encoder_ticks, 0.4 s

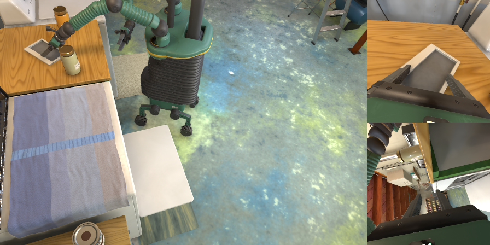R joints 3 69 38 119 103 56 -100, 330 246 959, -5 100 0, 0 0 -100, 44. L joints 25 51 1 73 46 16 -58, 744 440 979, 72 9 -69, 12 -99 0, 110. Torso joints 632. Base. Camera -282 1600 2112, 4 -59 -81, -98 -20 10
2086,2838,2476,3401,3221,2690,908,44,2330,2623,2065,2878,2572,2229,1392,110,632,0,0,2048

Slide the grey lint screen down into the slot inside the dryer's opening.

2086,2838,2476,3400,3221,2690,907,44,2328,2623,2061,2875,2561,2234,1405,110,633,0,0,2048
